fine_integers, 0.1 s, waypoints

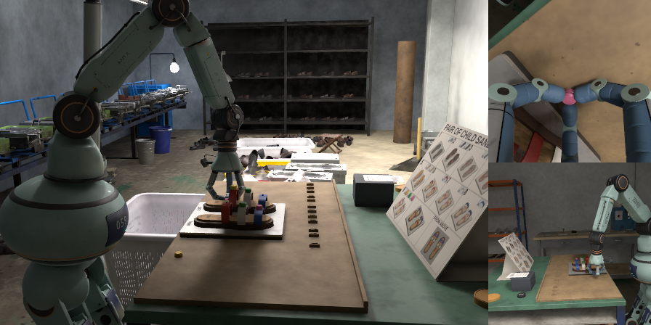R 363 150 879, 1 -17 -99, 86 50 -8, 13, tips 0 -15 132, 12 7 132, -12 7 132. Base. Camera 593 -1249 1299, -12 97 -21, 99 12 -1
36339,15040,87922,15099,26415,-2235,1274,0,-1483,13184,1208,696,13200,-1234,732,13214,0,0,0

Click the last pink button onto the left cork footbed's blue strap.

36279,14996,88604,14982,26470,-2245,0,0,-1289,13085,829,512,12942,-833,437,12997,-6,-46,0
